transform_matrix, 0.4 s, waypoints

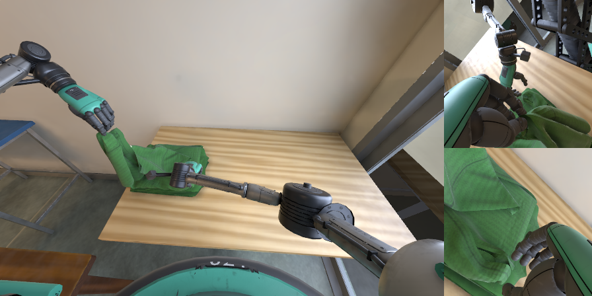R 427 162 898, 0 -1 -100, 100 6 0, 33, tips 15 23 124, 21 70 125, 4 71 125, -13 72 122, -28 73 109. L 445 423 1154, 0 0 -100, 34 94 0, 0, tips 16 -48 122, 21 -61 125, 4 -48 124, -12 -49 121, -28 -51 110. Base. Head 3 46. Camera 85 5 1467, 69 4 -72, 5 -100 0
right matrix: -0.062 0.998 -0.004 0.427 0.998 0.062 -0.006 0.162 -0.006 -0.004 -1.000 0.898; gripper: 0.033; thumb: 0.015 0.023 0.124; index: 0.021 0.070 0.125; middle: 0.004 0.071 0.125; ring: -0.013 0.072 0.122; little: -0.028 0.073 0.109
left matrix: -0.941 0.339 0.004 0.445 0.339 0.941 0.001 0.423 -0.003 0.002 -1.000 1.154; gripper: 0.000; thumb: 0.016 -0.048 0.122; index: 0.021 -0.061 0.125; middle: 0.004 -0.048 0.124; ring: -0.012 -0.049 0.121; little: -0.028 -0.051 0.110
base: 0.000 0.000 0.000
head: 0.051 0.798

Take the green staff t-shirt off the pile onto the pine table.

right matrix: 0.002 1.000 -0.006 0.430 1.000 -0.002 -0.007 0.163 -0.007 -0.006 -1.000 0.865; thumb: 0.015 0.022 0.124; index: 0.021 0.071 0.125
left matrix: -0.941 0.338 0.003 0.445 0.338 0.941 0.001 0.423 -0.003 0.002 -1.000 1.154; thumb: 0.021 -0.081 0.099; index: 0.020 -0.040 0.116; middle: 0.005 -0.038 0.119
